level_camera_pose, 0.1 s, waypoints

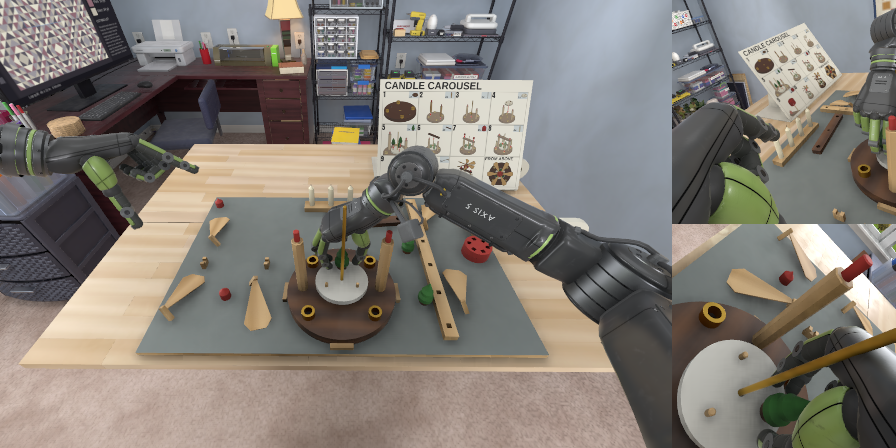R 12 424 369, 0 100 5, -100 0 -1, 36, tips 15 21 124, 24 72 126, 6 72 125, -10 39 65, -21 39 59. L -267 265 368, 56 83 -2, -59 38 -71, 72, tips 15 13 123, 15 -104 124, 7 -44 74, -10 -40 66, -22 -40 59. Base. Head 0 42. Camera 501, 0 67 74, 100 0 0
R503606342500600505400500499036t500500500i500500500m500500500r500500500l500500500 L433566342556583498441538429072t500500500i500500500m500500500r500500500l500500500 B500500500 E500500

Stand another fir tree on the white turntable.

R503599347500600505400500499038i500501500r500501501 L446566334547588504435538434051t500482501i500514501 E502502
